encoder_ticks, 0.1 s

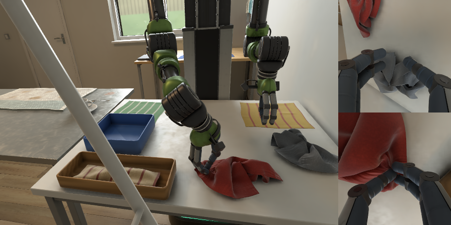R joints -20 28 53 37 -93 71, 558 19 28, 3 0 -100, 60 -80 2, 0, tips 0 -5 145, 12 4 147, -12 5 146. L joints -1 -20 123 2 -113 4, 379 215 101, 50 0 -87, -87 -6 -49, 27, tips 0 22 145, 12 -22 146, -12 -21 147. Torso joints 691. Base. Camera 1071 42 451, -88 -21 -42, -19 98 -7
1825,2371,2653,2474,989,2851,0,0,-5,145,12,4,147,-12,5,146,2040,1818,3453,2074,758,2096,27,0,22,145,12,-22,146,-12,-21,147,691,0,0,2048

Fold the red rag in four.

1828,2348,2713,2464,958,2846,0,0,20,130,12,-17,136,-12,-13,136,2031,1869,3410,2106,753,2150,27,0,22,145,12,-22,146,-12,-22,147,691,0,0,2048
